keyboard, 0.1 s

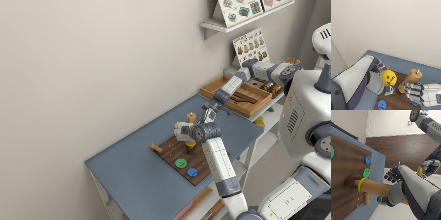R 121 822 871, -72 69 7, -9 1 -100, 59, tips 15 10 125, 21 84 126, 4 84 126, -13 84 122, -28 85 109. L 56 688 737, 17 74 65, 97 0 -26, 34, tips 16 -12 124, 15 -79 125, 6 -44 66, -10 -42 59, -22 -40 54. Base. Camera 1009, -3 61 79, 100 5 0

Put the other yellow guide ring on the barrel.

R> d18 r3 w1 x1 L> x15
